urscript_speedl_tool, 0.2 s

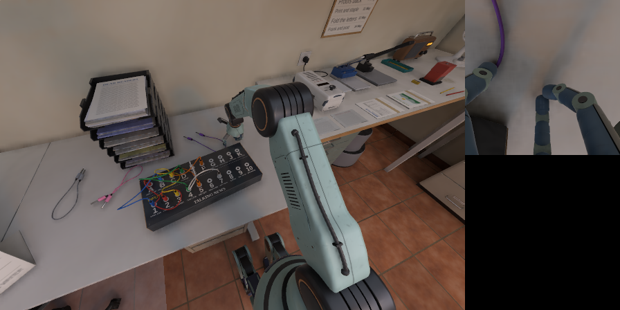R 14 638 627, 1 96 28, 85 -16 51, 41, tips 0 -69 146, 7 4 147, -8 4 147. Base. Camera 1394, 0 79 62, 100 0 0

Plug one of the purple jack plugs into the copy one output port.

speedl(in_tool([-0.004, 0.013, 0.001, 0.00, 0.00, 0.00]), a=5)
rq_move(185)
set_thumb([0.000, 0.000, 0.000])
set_index([0.000, 0.000, 0.000])
set_middle([0.000, 0.000, 0.000])
set_base([0.000, 0.000, 0.00])
